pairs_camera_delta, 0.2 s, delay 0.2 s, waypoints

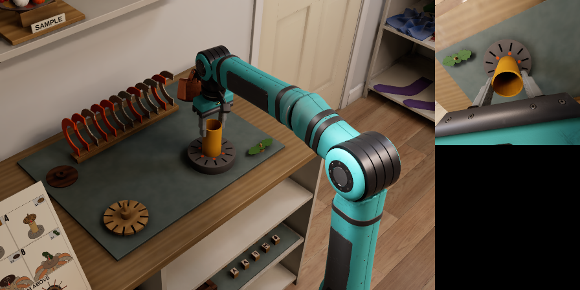R -16 -49 1660, -3 76 65, -81 37 -47, 56. Base. Camera 1176, 3 -76 -65

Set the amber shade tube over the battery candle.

position x=+0 y=+0 z=+0 rotation rx=+0.0 ry=+0.1 rz=-0.1 grip=+16 | base forward=+0 left=+1 turn_left=+0.0
